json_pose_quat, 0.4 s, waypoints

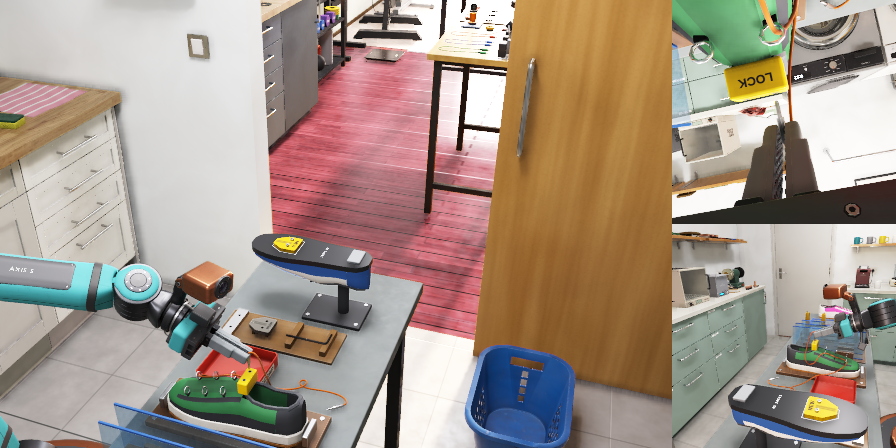R 497 212 1016, 91 17 -39, -18 98 0, 5. Camera 1139 -560 1851, -44 75 -50, 86 50 0
{"arm": {"position": [0.497, 0.212, 1.016], "rotation": [0.550, -0.076, 0.830, 0.052], "gripper": 0.005}}

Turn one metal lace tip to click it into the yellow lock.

{"arm": {"position": [0.497, 0.212, 1.006], "rotation": [0.552, -0.073, 0.829, 0.057], "gripper": 0.000}}
